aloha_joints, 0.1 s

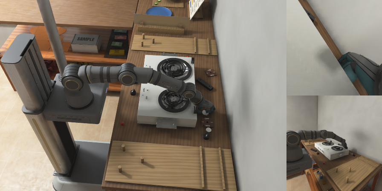R joints -5 78 -8 36 11 28 -12, 731 38 -2, 5 -9 -99, 99 15 3, 21, tips 13 15 91, 14 61 92, 5 37 63. Torso joints 569. Base. Camera 480 -885 1140, -6 67 -74, 100 9 0
[-0.095, 1.355, -0.147, 0.623, 0.195, 0.488, -0.211, 0.26, 0.013, 0.015, 0.091, 0.014, 0.061, 0.092, 0.005, 0.037, 0.063, 0.569, 0.000, 0.000, 0.000]

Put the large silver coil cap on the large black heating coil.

[-0.094, 1.357, -0.147, 0.622, 0.195, 0.486, -0.211, 0.06, 0.013, 0.022, 0.089, 0.015, 0.054, 0.089, 0.005, 0.037, 0.060, 0.569, 0.000, 0.000, 0.000]
